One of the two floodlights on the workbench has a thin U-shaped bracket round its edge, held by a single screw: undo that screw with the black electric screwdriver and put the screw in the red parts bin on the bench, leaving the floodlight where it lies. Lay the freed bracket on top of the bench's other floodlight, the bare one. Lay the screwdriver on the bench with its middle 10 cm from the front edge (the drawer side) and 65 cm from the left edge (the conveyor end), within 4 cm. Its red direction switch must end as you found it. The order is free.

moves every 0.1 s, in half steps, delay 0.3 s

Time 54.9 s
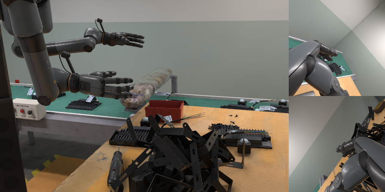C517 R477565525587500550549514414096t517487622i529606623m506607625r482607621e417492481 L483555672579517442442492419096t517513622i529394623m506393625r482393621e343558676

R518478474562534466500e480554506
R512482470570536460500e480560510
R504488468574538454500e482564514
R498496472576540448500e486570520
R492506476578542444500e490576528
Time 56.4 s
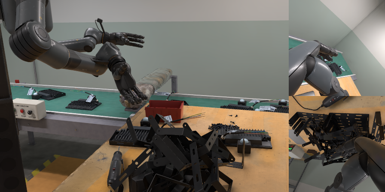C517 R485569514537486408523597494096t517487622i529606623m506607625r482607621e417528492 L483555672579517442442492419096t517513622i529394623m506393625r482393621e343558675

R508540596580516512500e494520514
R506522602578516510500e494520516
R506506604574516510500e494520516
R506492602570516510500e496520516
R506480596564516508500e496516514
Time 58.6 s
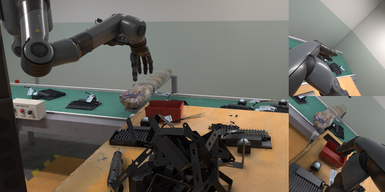C517 R490576579500600500524500597096t517487622i529606623m506607625r482607621e417542503 L483555672579517442442492419096t517513622i529394623m506393625r482393621e343558676

Rt500490492
Rt500496496r499507493
Rm500502498r500504497
R500502500
R502532498
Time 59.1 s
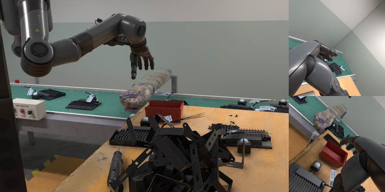C517 R490576579500600500524500597096t517464608i532628608m506629609r480627607e417542503 L483555672579517442442492419096t517513622i529394623m506393625r482393621e343558676

R504576496500500498500
R504600494498500496500
R506606494498500494500
R506606494498500494500
R504606494500500494500
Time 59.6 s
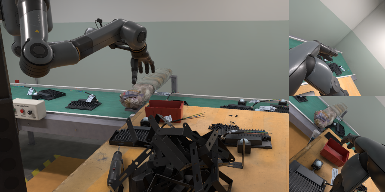C517 R491583579500600500524500597096t517463606i532630606m506631607r479631604e415543504 L483555672579517442442492419096t517513622i529394623m506393625r482393621e343558676

R504606494500500494500e492522526
R506604494498500494500e496524530
R504572496
R500530498
hold
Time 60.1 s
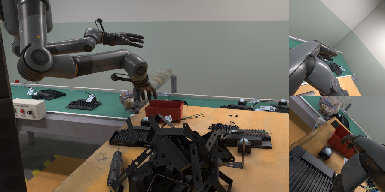C517 R493613577505600499524500597096t517463606i532630606m506631607r479631604e413548509 L483555672579517442442492419096t517513622i529394623m506393625r482393621e343558676

hold
hold
R508520498502500502500t500501501i500499501m500499501r500497502
R514542496502500506500m500500501r501494505
R516550496502500508500t500506504i500497502m500498501
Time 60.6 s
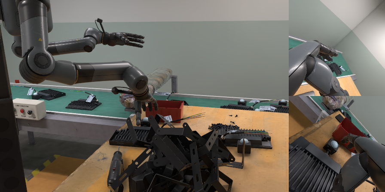C517 R493622577506600498524500597096t517463606i532630606m506631607r479631604e413550512 L483555672579517442442492419096t517513622i529394623m506393625r482393621e343558676

R512548496502500508500t500505503i499496504m500496504r500496503
R506542498t500504504m500495504
R502538500500500502500i500496503m500496504r500499501
R502534500t500504503i500498501m500499500
R500532500t500510506i500495503m500498501
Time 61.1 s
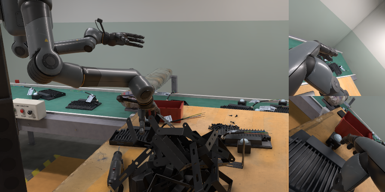C517 R496632576501600500524500597096t517467609i532627608m506629609r480625609e418552515 L483555672579517442442492419096t517513622i529394623m506393625r482393621e343558676

R500520500t500501500i500501500m500499500
Rt500502501i500499500m500499501
Rt500495497i500501500m500500501
Rt500495497i500498502m500499502r500496503
Ri500497503m500496504r501494504
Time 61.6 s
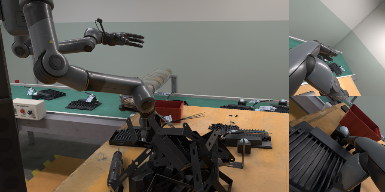C517 R496640576500600500523500597096t517474614i531622612m506624612r480624610e421553519 L483555672579517442442492419096t517513622i529394623m506393625r482393621e343558676

Ri499495504m500495504r501494504
Ri499495504m500494504r501495504
Ri499495504m500494504r500495503
Ri499494504m500494504r501495503
Ri500499501m500494504r501494503
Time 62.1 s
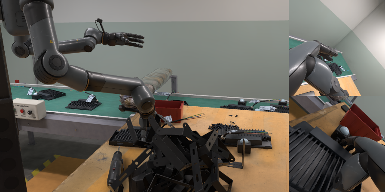C517 R496641576500600500523500597096t517471613i531620615m506621616r481619613e421553519 L483555672579517442442492419096t517513622i529394623m506393625r482393621e343558676

Rm500493503
Ri500500499m500492503r500496503
Rm500492504r500497502
Rr500496502
Rm500492503r500500499
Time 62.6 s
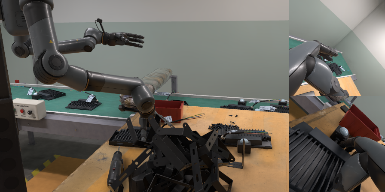C517 R496640576501600500523500597096t517469611i530617618m506617620r482611618e421553519 L483555672579516442442492419096t517513622i529394623m506393625r482393621e343558676

Ri500501500m500490503r500501500
Rr500501500
hold
hold
hold
R498508496m500492502
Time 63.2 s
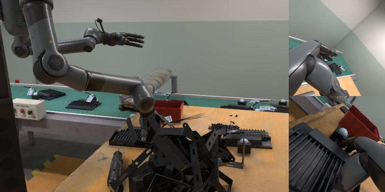C517 R497640576501600501523499597096t517469611i530617617m506614622r482611620e421553519 L483555672579516442442492419096t517513622i529394623m506393625r482393621e343558676

Rt500501500i500498501m500497500r500498500
Rt500506504i500494503m500494501r500497501
Rt500512508i499490504m500492502r500497501
Rt500517509i499489504m500490503r500497501
Rt500510505i500493502m500491502r500496501
Rt499504501i500496501m500492502
Rt500501500i500499501m500493502r500497501
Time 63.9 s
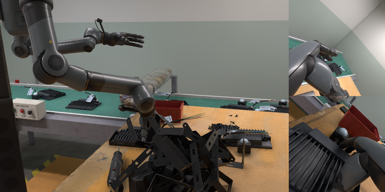C517 R497640576501600501523499597096t517472614i530613619m506613622r482610620e421553519 L483555672579516442442492419096t517513622i529394623m506393625r482393621e343558676

hold
Rt499500500i500498501
hold
Re518486484
Rt499502502i500495503m500491503e536470466
Re546460462
Re550458466
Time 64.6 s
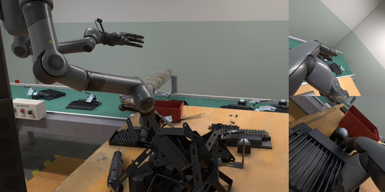C517 R497640576501600501523499597096t517475616i530613619m506612622r482609620e421553519 L483555672579516442442492419096t517513622i529394623m506393625r482393621e343558676

Rt499501500i500496502m500493502e550458472
Re550458478
Re552458484
Re552458490
R498510492e552458496
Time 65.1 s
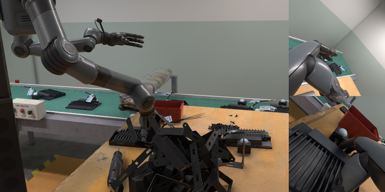C517 R497639577501600501523499597096t517474616i530613620m506611623r482608620e432543510 L483555672579516442442492419096t517513622i529394623m506393625r482393621e343558676

Re550460502
Re550462506
Re548464510
R490510496496502502500e534472508
R472508510496506504500
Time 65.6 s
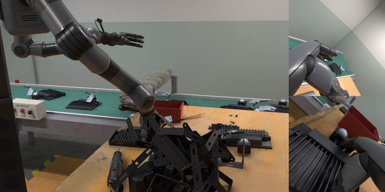C517 R497639577501600501523498597096t516474616i530613620m506610624r482608620e445531507 L483555672579516442442492419096t517513622i529394623m506393625r482393621e343558676

R456508524496508504500
R448508532498510504500t502502502i500497501
R450508532498514502500
R458508528498520502500
R464508526500526502500
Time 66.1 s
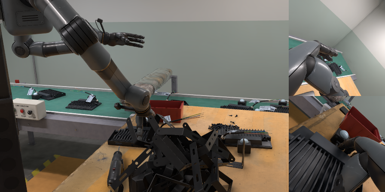C517 R492639580501600501528499596096t514473615i530611621m506609624r482608620e449527507 L483555672579517441442492419096t517513622i529394623m506393625r482393621e343558676

R468508520500532500500t504502501i501499500r499498501 L502500500
R470508516498536500500
R474506512498538502500m499495501r499496501
R478506510500538502500t503504502m499494501r500494502
R482508506500538500500
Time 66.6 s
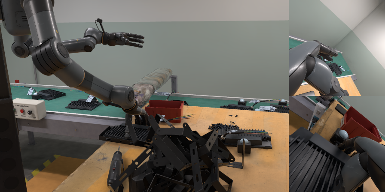C517 R483639586501600500549499587096t515473615i529609621m506610624r482609620e426542506 L483555672579517442442492419096t517513622i529394623m506393625r482393621e343558676

R484506504498538500500t502505503i501500500m499493502r500494502
R486506504498538500500i501499500m499493502r500493502
R488506502500538500500t502506504i501498501m499492502r500493502
R488506502500538502500t501507504i501498501r500493502e434516564
R488508502500538500500e446512560
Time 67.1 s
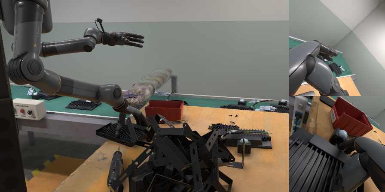C517 R478639588500600500575500566096t517473615i529609621m506610624r482610620e402553517 L483555672579516442442492419096t517513622i529394623m506393625r482393621e343558676

R490508502500540500500t502510504i501499500m499492501r499493502e456508556
R492508500500540500500t502510505i501498501r500492502e462504552
R494508500500538500500t503511505i501498501m499491502r500492502e468504550
R494508500498538500500t502511505i501497501m499490502r500491503e476504546
R496508500500540500500t502513506i501497501m499490502r499492502e482502542
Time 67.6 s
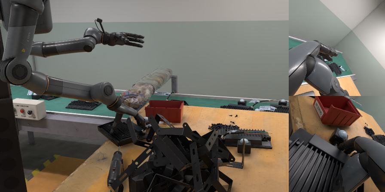C517 R476639588500600500591500541096t516473616i529608622m506610624r482609620e386557531 L483555672579516442442492419096t517513622i529394623m506393625r482393621e343558676

R498508500500540500500i501496501m499489502r499491503e490502536
R502508500500540500500t502514506i501497501m499489502r499490503e498504530
R508508498500538500500i501498500m499490501r499491503e508506524
R516508494500536500500i502498500m499490501r499490503e518508516
R526508490500536500500t502514506i502498500m499490501r499490503e530512510
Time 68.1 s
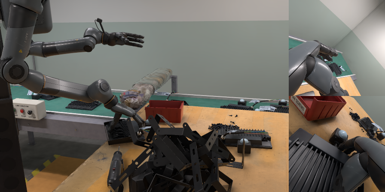C517 R475639589500600500600500509096t516473615i529607622m506609624r482609620e381558541 L483555672579516442442492419096t517513622i529394623m506393625r482393621e343558676

R536506486500534500500i502499501m499490502r499490503e540514506
R544506482500532500500t502513506i502499501m499490502r499490502e546512504
R550508480500530500500t500513506i502499501m499490502r499491502e552512504
R542508484500524500500t499514506i502498501m499490502r499491502e544510504
R522508490t498515506i502499500m499492501r499493502e524504502
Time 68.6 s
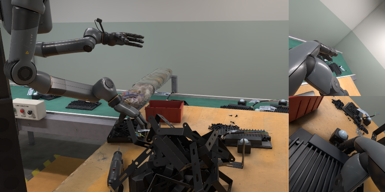C517 R481639587500600500597500476096t518473616i529606622m506609624r482608621e387560544 L483555672579516442442492419096t517513622i529394623m506393625r482393621e343558676

Ri502499500m499492501r499493502e508502500
Rt497514506i502499500m499492501r499493502
Ri502498500m499490501r499491502
R508508494500504500500i503498501m499490502r499491502
R514508492500508500500t496514506i503499501m499490502r499491502e518502498
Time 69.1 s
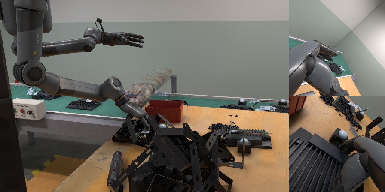C517 R487639585500600500594500465096t519473616i529607622m506609624r482608621e394562544 L483555672579516442442492419096t517513622i529394623m506393625r482393621e343558675

R516506490500508500500t499507503i501500500m500496501r499496501e522502492 L502502500
R512504492t501501501m500501500r500501500e518500490
R506502496t501499500i500501499m500502499e512500490
R502502498500502500500t501499499i500502499m500502499r500501499
Rt500498496i500503498m500502498r500501499
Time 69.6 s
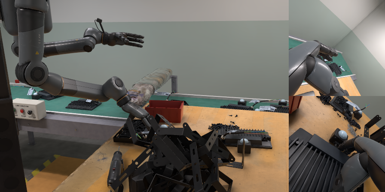C517 R489639584500600500592500461096t518472615i529606622m506608624r482608621e397562544 L483555672579516442442492419096t517513622i529394623m506393625r482393621e343558676

Rt500496496i500503498m500503498r500502499
R504482500t499491492i501510493m500512491r499508494e504498488
R504452500t498488489i502516489m500515488r498517485e510494466
R500430500t498494494i502515490m500511491r498515488e508492462
R498424500t499497497m500507494r499508493e498494476
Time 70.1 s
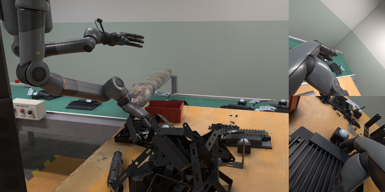C517 R489639583499600500592500460096t519472615i530610619m506613622r481613619e398562542 L483555672579516442442492419096t517513622i529394623m506393625r482393621e343558676

R498440500t499500499m500503498r500502499e494498490
R500472500t500502501i500501500
hold
hold
hold
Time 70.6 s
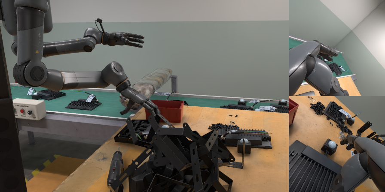C517 R489623583500600500592500460096t517464607i531627609m506627610r480628606e398560535 L483555672579517442442492419096t517513622i529394623m506393625r482393621e343558676

Rt504503503i500501499
Rt533525510i501505497m500505500r500501500
Rt560561503i501510493m500513499r500503499
Rt559595481i501513490m500517496r499511494
Rt519608460i501508492m500518492r499512494
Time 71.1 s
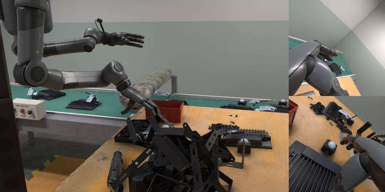C517 R490622583500600500592500460096t520467610i532628609m506628610r480628606e398561536 L483555672579517442442492419096t517513622i529394623m506393625r482393621e343558676

Rt484582462i501506494r499511492
Rt476543479
Rt489510496i500498503m500499501
R500500500t495494507i497476521m500482513r501493507
Rt491480513i494445531m500430521r505453523
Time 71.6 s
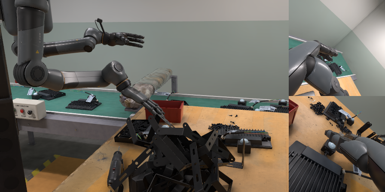C517 R490622583500600500592500460037t572594577i533642597m506652602r478642599e398561536 L483555672579517442442492419096t517513622i529394623m506393625r482393621e343558676

Rt479468512i492423524m500400489r508411505
Rt468459502i493429507m500417462r507410467
Rt468463494m500460457r504446449
Rt480478494r501484463
Rt489489494m500498493
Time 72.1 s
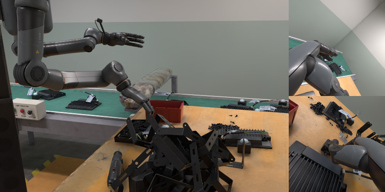C517 R490622583500600500592500460000t551576589i526578629m506564612r485573615e398561536 L483555672579517442442492419096t517513622i529394623m506393625r482393621e343558676

Rt492496495m500500495r500499496
Rt492495497i501511504e492502512
Rt492496495i501513505e476504534
R500498502t493496496i501514506e464504552
Rt494495496e462502560
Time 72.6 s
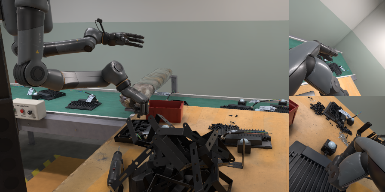C517 R490622583500600500592500460000t535547586i523536619m506544576r487540567e398561536 L483555672579517442442492419096t517513622i529394623m506393625r482393621e343558676

Re464498560
Rt494494496i501516506e468496560
R492498480498496496500t495494496 L502506488506504502500
R476492440496488490500t495494496i501516506e462484432 L502518464516512504500
R464488408496482484500t495493496i501518507e454468376 L500526446526518506500
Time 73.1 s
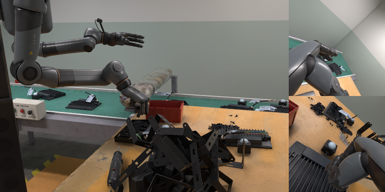C517 R490622584500600500592500460000t535546586i522534618m506544575r487540567e390561548 L483555672579516442442492419096t517513622i529394623m506393625r482393621e343558676

R456486398498480482500t496493496e444454380 L500528436530520508500
R456486400498480482500e436444404 L502528436530520508500
R458486402496480482500 L502532442528520508500
R460486402496480484500t494495497 L502532444528520510500
R462486402496480484500t494495496 L502530442528520510500
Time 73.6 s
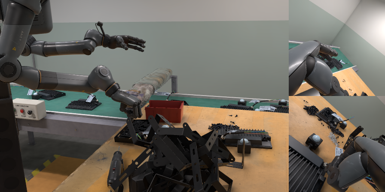C517 R482619564512599498596488473000t536544585i522535618m506544575r487540567e378555532 L483561660570532436432504427096t517513622i529394623m506393625r482393621e345557681

R464488400498480482500t495495496 L502530440528520508500
R470496398498482484500 L502530438528520508500
R476506396498484488500t496495496 L502530438528522508500e548484530
R486518396498486492500t494495496 L502530440528522508500e554484528
R490526396500488494500 L502530442528520508500e556488520
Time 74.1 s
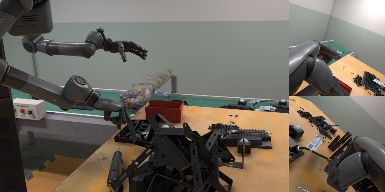C517 R473615537528596498596472492000t536544585i522535618m506544575r487540567e361538518 L484571644555554436419515443096t517513622i529394623m506393625r482393621e352555688

R496528398502488494500 L504530440528520508500
R498530394502488494500t495495496 L504530436530520508500
R500530392500488494500t496495496 L502530432530520510500
R500522414500492496500t494495495 L500530434528520510500
R500510458500496498500t494495496 L502530438528520508500
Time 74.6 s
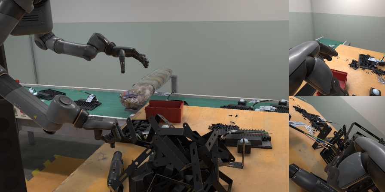C517 R470621509535594502594465505000t536544585i522535618m506544575r487540567e359542532 L484580628538574445409521465096t517513622i529394623m506393625r482393621e366552694

L502532440528520508500e568486484
Rt495495496 L500530440528522508500
L500530438528522508500
Rt494495495 L500532434528520508500
R500500498 L502532434530520508500
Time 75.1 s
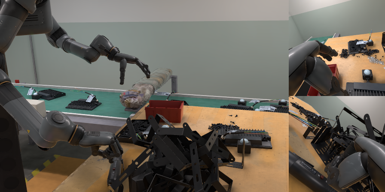C517 R470625495537593504592463509000t536544585i522535618m506544575r487540567e367546527 L484589611523589461403519488096t517513622i529394623m506393625r482393621e384549690

Rt494495496 L502532436530520508500
Rt495495496 L500530436528520508500e560482444
L500530436528520508500
Rt494495495 L500532438528520508500
L500534434528520508500e544478422
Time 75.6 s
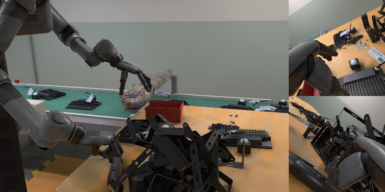C517 R470625495537593504592463509000t536544585i522535618m506544575r487540567e366546527 L484599594510598484401512511096t517513622i529394623m506393625r482393621e401546679

Rt495495495 L500526446522516506500e540474434
Rt496495496 L500510474512508502500e522482468
Rt494495495 L500502496
hold
Rt494496496
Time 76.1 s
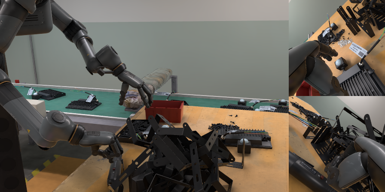C517 R470625495537593504592463509000t536544585i522535618m506544575r487540567e366546527 L484607580502600506404500528096t517513622i529394623m506393625r482393621e414540660

Rt495495496
hold
Rt494495495 L500498498
Rt494496496
hold
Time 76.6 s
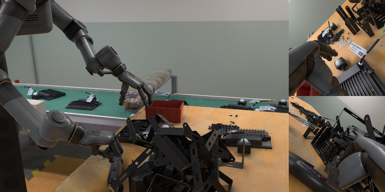C517 R470625495537593504592463509000t536544585i522535618m506544575r487540567e366546527 L484607580502600507404500529096t517513622i529394623m506393625r482393621e415540660

Rt495495495 L500500500
hold
Rt494495495
R496504502
R492508506t495495495
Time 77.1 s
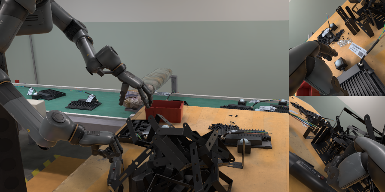C517 R470625495537593504592463509000t536544585i522535618m506544575r487540567e366546527 L484607579502600507404500529096t517513622i529394623m506393625r482393621e415540659

R490510508
R490510508
R492508504t494495495
Rt494496496
Rt495495496
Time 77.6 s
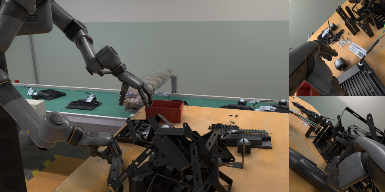C517 R469626496537593504592463509000t536544584i522535618m506544575r487540567e366547528 L484607579502600507404500529096t517513622i529394623m506393625r482393621e415540659

hold
R502500500t494495495
R510502502t494496496
R518504504
R518508504t495495495
R512510502
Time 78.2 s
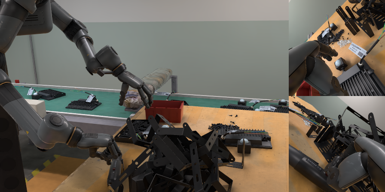C517 R468627496537593504592463509000t536544585i522535618m506544575r487540567e366547529 L484607579502600507404500529096t517513622i529394623m506393625r482393621e415540659

R504512500t494495495
R500512500
R500508502t495495495
Rt495496496
Rt495495495
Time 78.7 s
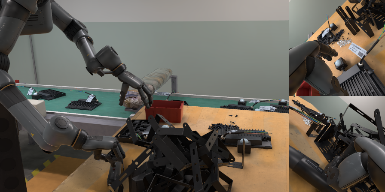C517 R471630496537593504592463509000t536543584i522535618m506544575r487540567e369549528 L484607579502600507404500529096t517513622i529394623m506393625r482393621e415540659

Rt494495495
Rt494496496
R498504500t495496496
R500508500t495495495
R500506500t493495495i502519508
Rt494495495i502521508
hold
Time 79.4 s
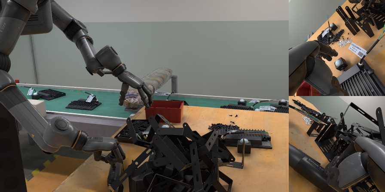C517 R471631497537593504592463509000t536543584i522535618m506544575r487540567e370549529 L484607579502600507404500529096t517513622i529394623m506393625r482393621e415540659

Rt497498498i501508503
R500500500t497500498i500501500
R498502502i500498499
R498506500t498501498
R500506496t497502498i500497499
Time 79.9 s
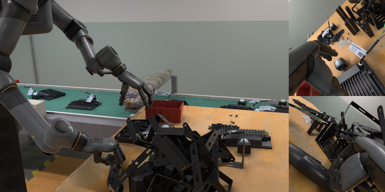C517 R472632497537593504592463509000t530541581i524552625m506544575r487540567e371550529 L484607579502600507404500529096t517513622i529394623m506393625r482393621e415540659

R502504492i500497499
R502500490i500497499
R500500490t499501499i500497499
R498500492t499501499i500497499
R498498492i500497499
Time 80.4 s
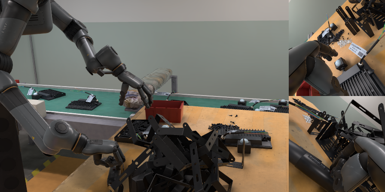C517 R471633496537593504592463509000t526542581i524549624m506544575r487540567e372550529 L484607579502600507404500529096t517513622i529394623m506393625r482393621e415540659

R498482494t499501500
R500464496
R500454500i500500501e476484494
R500456502e476484496
R500472502i500501501e484488494
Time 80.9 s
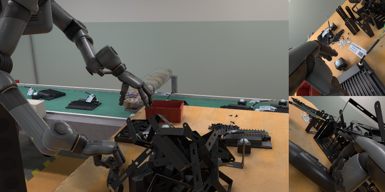C517 R471631494537593504592463509000t524543581i523546623m506544575r487540567e371549527 L484607579502600507404500529096t517513622i529394623m506393625r482393621e415540659

hold
R500500500
R500500500
R498500502
R490512506
